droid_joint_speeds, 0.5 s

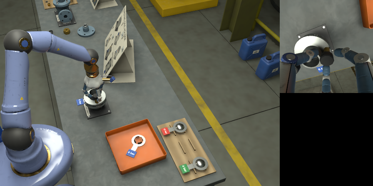R joints -72 34 -42 110 30 48 153, 397 271 143, -1 0 -100, -76 -65 0, 40, tips 0 -28 146, 24 14 146, -25 14 146. Torso joints 562. Base. Camera 284 -742 1222, 22 65 -73, 95 -32 0

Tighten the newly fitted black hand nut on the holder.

[0.32, -0.12, 0.44, 0.00, -0.35, -0.09, -1.52, 0.71, 0.000, 0.000, 0.000, 0.000, 0.000, 0.000, 0.000, 0.000, 0.000, 0.000, 0.000, 0.000, 0.000]
